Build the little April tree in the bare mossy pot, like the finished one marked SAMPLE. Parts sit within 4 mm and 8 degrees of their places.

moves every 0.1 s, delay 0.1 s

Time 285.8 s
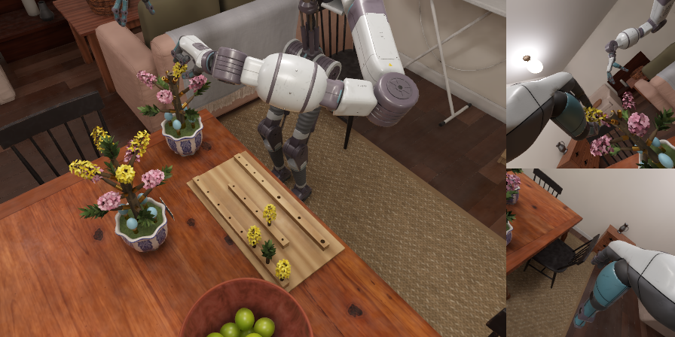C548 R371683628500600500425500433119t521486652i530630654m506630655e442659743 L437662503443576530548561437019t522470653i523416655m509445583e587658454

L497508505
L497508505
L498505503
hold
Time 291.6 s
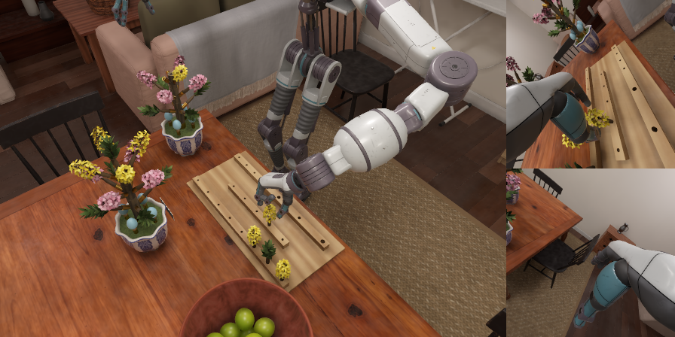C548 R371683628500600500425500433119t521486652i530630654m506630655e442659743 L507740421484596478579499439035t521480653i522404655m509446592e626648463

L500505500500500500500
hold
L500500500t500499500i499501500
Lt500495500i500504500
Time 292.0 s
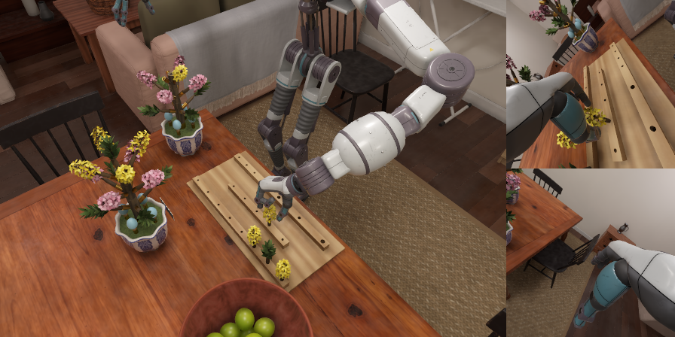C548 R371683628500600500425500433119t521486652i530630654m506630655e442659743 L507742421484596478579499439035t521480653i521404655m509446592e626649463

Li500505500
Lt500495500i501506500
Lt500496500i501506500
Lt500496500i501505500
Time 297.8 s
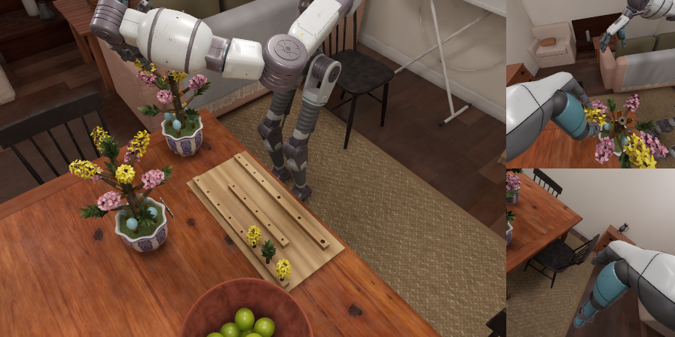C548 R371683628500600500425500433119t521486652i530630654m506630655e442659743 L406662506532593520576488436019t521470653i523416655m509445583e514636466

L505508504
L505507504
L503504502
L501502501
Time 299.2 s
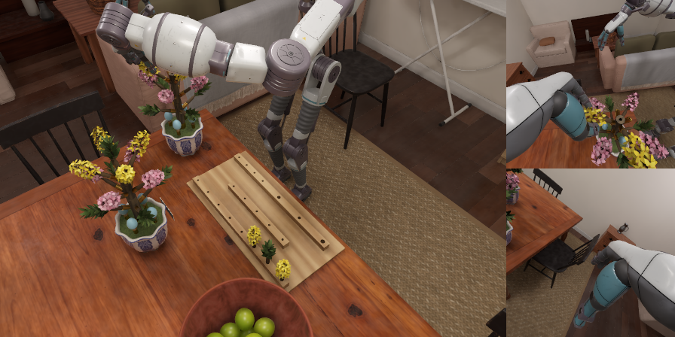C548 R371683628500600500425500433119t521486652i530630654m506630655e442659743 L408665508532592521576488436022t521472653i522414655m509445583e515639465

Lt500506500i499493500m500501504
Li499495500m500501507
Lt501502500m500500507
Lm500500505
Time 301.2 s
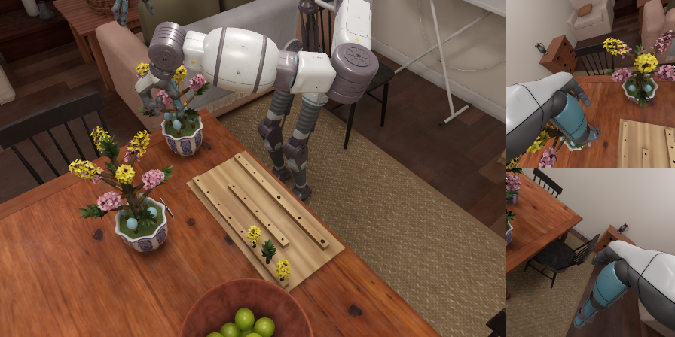C548 R372683628500600500425499433119t521486652i530630654m506630655e442659743 L435673455518598495595481475035t521480653i522403655m509446592e559634450

L535528465489489503500e548503496
L535529466489489503500
L535528467489489503500
L535530467490489504500
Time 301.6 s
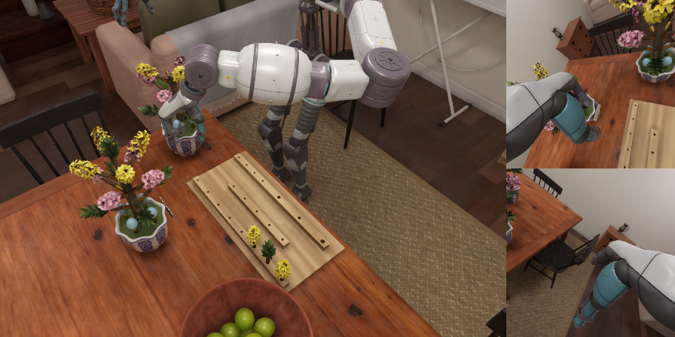C548 R371683628500600500425499433119t521486652i530630654m506630655e442659743 L450685440516597482598483494035t521480653i522403655m509446592e579636449

L535530467490489504500
L535532467490489503500
L534532468489490503500e536503506
L534532469490490503500
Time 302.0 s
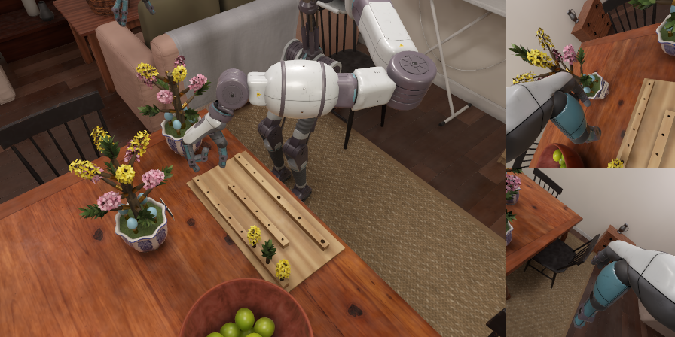C548 R372683628500600500425499433119t521486652i530630654m506630655e442659743 L466698425515594471599488512035t522480653i522403655m509446592e596639451

L534532469490490503500
L535535470491491503500
L535535470491491503500
L534535470491491503500
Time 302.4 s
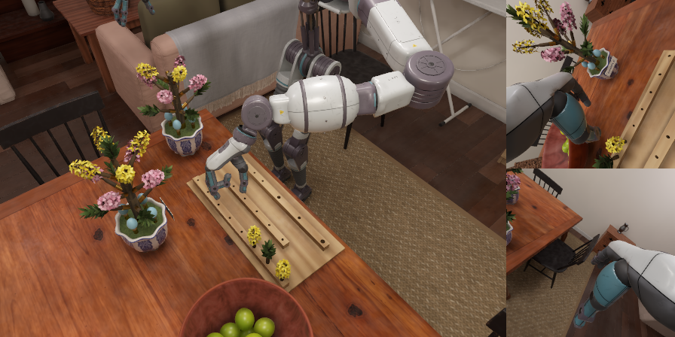C548 R371683628500600500425499433119t521486652i530630654m506630655e442659743 L481712412516590460596495527035t522480653i522403655m509446592e608642455

L532536472492492502500
L527533476493494502500e514505505
L520528482495496501500
L512520489497497501500
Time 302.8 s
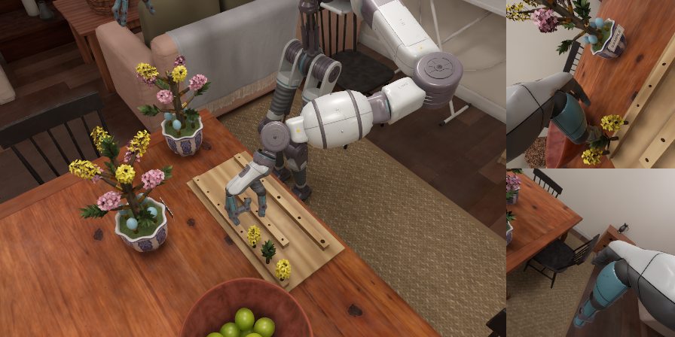C548 R372683628500600500425500433119t521486652i530630654m506630655e442659743 L493726402518587454593500536035t522480653i522403655m509446592e615645457

L505509496
hold
L500501501499500500500
hold
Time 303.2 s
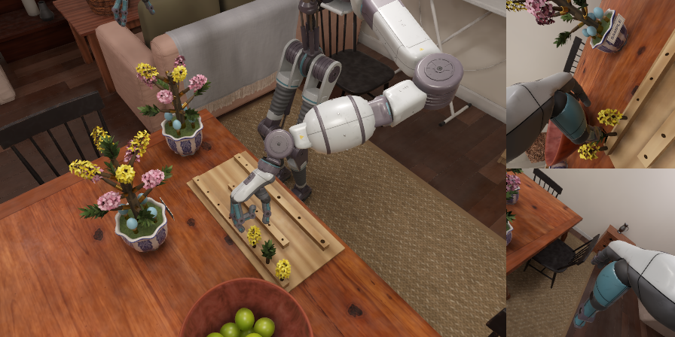C548 R371683628500600500425499433119t521486652i530630654m506630655e442659743 L494728401518586453593502538035t522480653i522403655m509446592e615645458

hold
L499509500500500499500
L499519500
L500525500
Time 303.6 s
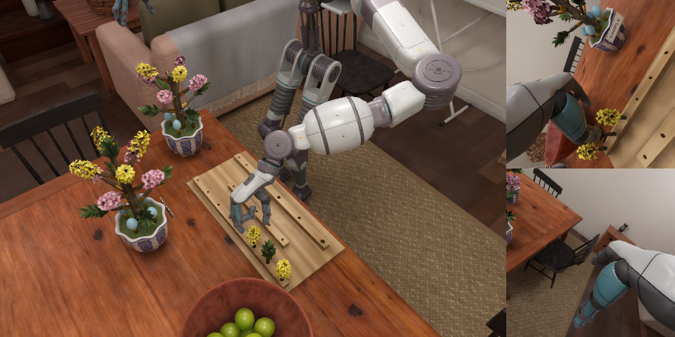C548 R372683628500600500425500433119t521486652i530630654m506630655e442659743 L494732401519586452593501538035t522480653i522403655m509446592e614647458

L500523499
L500520500
L500515500500500500500
L500509501
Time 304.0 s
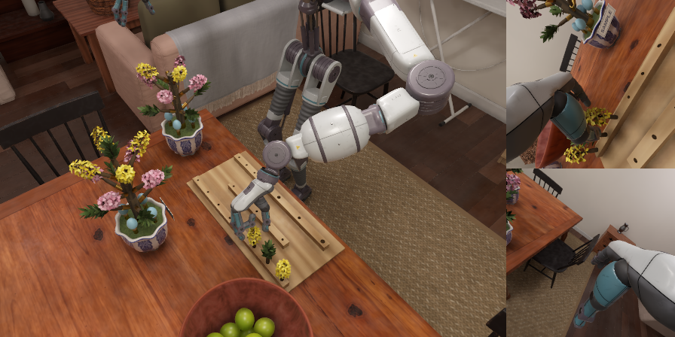C548 R371683628500600500425500433119t521486652i530630654m506630655e442659743 L494741401519586452593501538035t522480653i522403655m509446592e612651458

hold
hold
Lt500497500i500502500
Lt500494500i500505500
Li500505500
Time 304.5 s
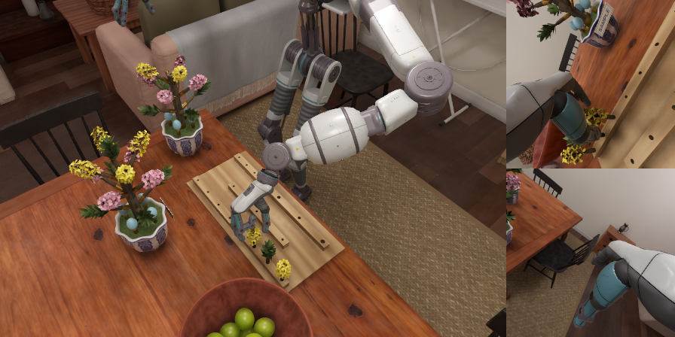C548 R371683628500600500425500433119t521486652i530630654m506630655e442659743 L494742401519586453593501538033t522479653i522405655m509446592e612651458

Lt500496500i501505500
Lt500497500i501505500
Lt500497500i501505500
Lt500497500i500505500
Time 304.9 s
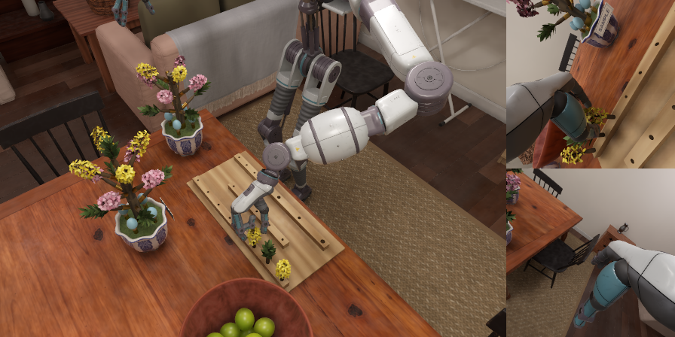C548 R371683628500600500425500433119t521486652i530630654m506630655e442659743 L494742401519586452593501538025t522474653i523411655m509446592e612651458

Lt500501500i500501500
Lt500498500i500503500
Lt500496499i500504499m500500496
Lt500494499i500505499
Lm500500496
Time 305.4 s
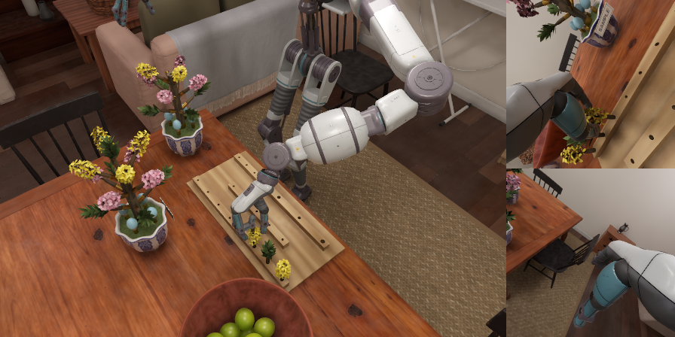C548 R371683628500600500425500433119t521486652i530630654m506630655e442659743 L494742401519586452593501538023t521473653i522414655m509446590e612651458

Lm500500496
Lm500500496
Lm500500497
L500498500
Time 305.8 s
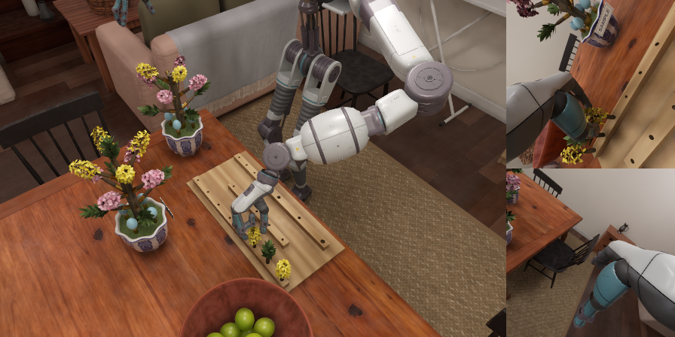C548 R371683628500600500425500433119t521486652i530630654m506630655e442659743 L494742401519586452593501538022t521472653i522414655m509446585e612651458

L500488500
L500475500
L497463504500502499500e505482498
L493458510500505497500
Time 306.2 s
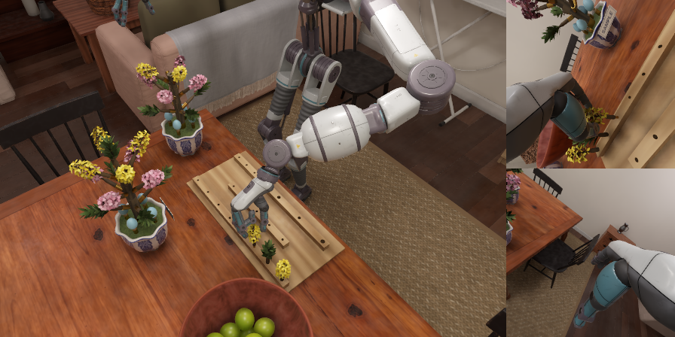C548 R371683628500600500425500433119t521486652i530630654m506630655e442659743 L494734401519586452593501537021t521471653i522414655m509446584e614647458

L487453516500508496500
L483455523501509496500
L478456527500510496500
L476458530500510495500
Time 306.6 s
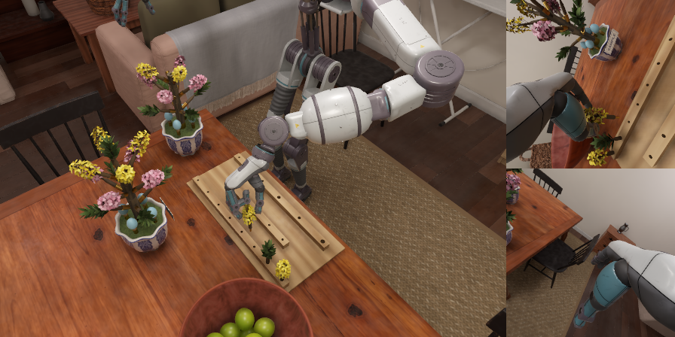C548 R371683628500600500425500433119t521486652i530630654m506630655e442659743 L488715408517585450596496527021t521471653i522415655m509446584e613641457

L475461533500511494500
L474462534500511495500e481489493
L473463535500512495500
L473464536500512494500
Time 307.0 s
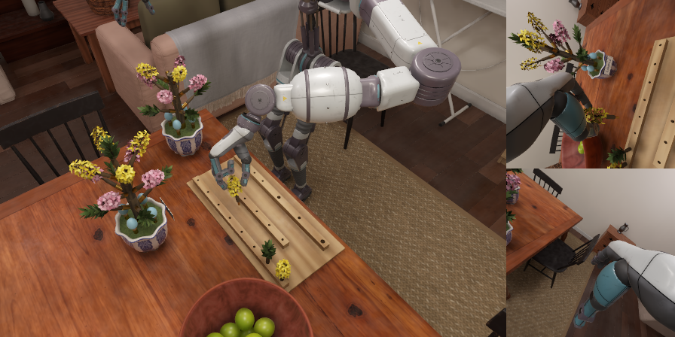C548 R371683628500600500425500433119t521486652i530630654m506630655e442659743 L477699422515583447599489511021t521471653i522415655m509446584e606637454

L473467537500512494500
L472468537500513494500
L472468537500513494500
L472469538500513494500e465488493
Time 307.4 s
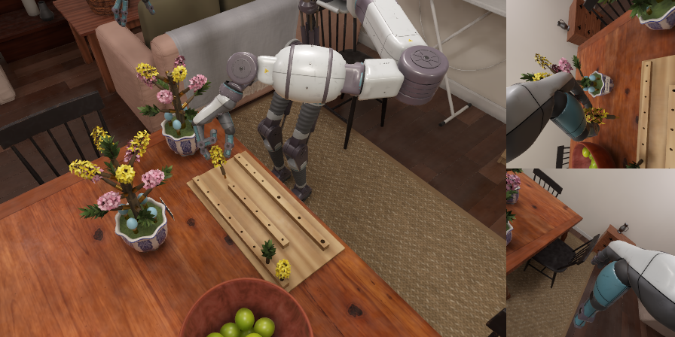C548 R371683628500600500425500433119t521486652i530630654m506630655e442659743 L465684438512582444598480492021t521471653i522415655m509446584e593635451

L472470539500513494500e463486494
L472471539500513494500e460487496
L471471540500513494500e459487498
L472473540500514494500
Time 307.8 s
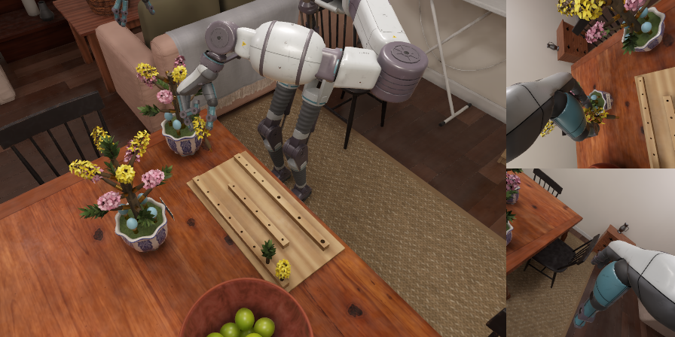C548 R371683628500600500425500433119t521486652i530630654m506630655e442659743 L452671454507581441592472473021t521471653i522415655m509446584e577629448

L472473541500514494500
L472475541500513494500
L471475541500513494500
L471476542499514494500e453482507
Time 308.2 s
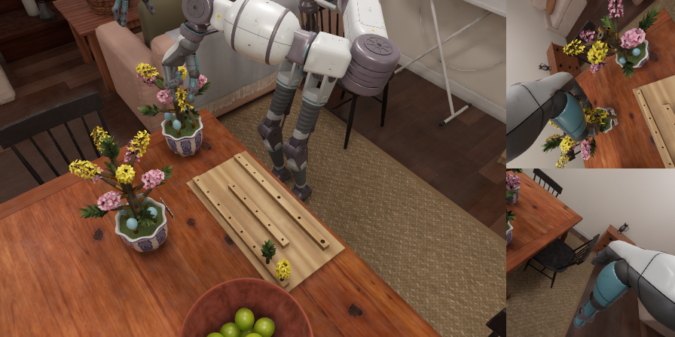C548 R372683628500600500425500433119t521486652i530630654m506630655e442659743 L440660471502580440582464456021t521471653i522415655m509446584e557624449

L472477543499514494500e453481509
L473478543500513494500e453483512
L472479544500513494500e452485515
L472480544500513495500e452484518
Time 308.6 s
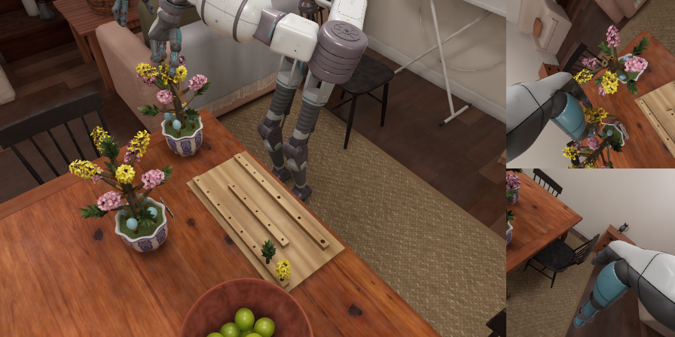C548 R371683628500600500425500433119t521486652i530630654m506630655e442659743 L427651489498580439568457441021t521471653i522415655m509446584e537616454

L473483545500512495500e453486520
L473485546500512495500e454486522
L473487548499512495500
L475491549499511496500
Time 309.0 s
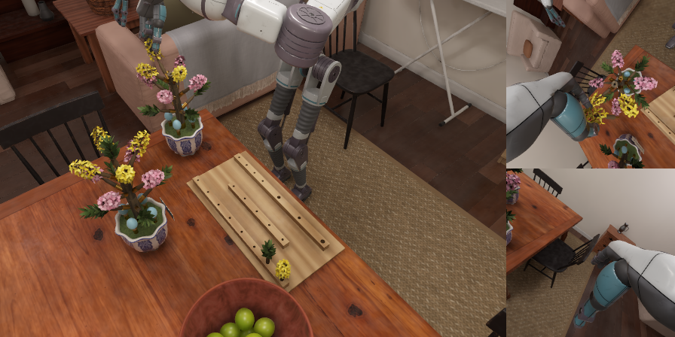C548 R371683628500600500425500433119t521486652i530630654m506630655e442659743 L415643509493580440552452430021t521471653i522415655m509446584e517610463

L477496551500511496500
L481504550500510496500
L489517545500510496500e470503522
L498528538500509497500
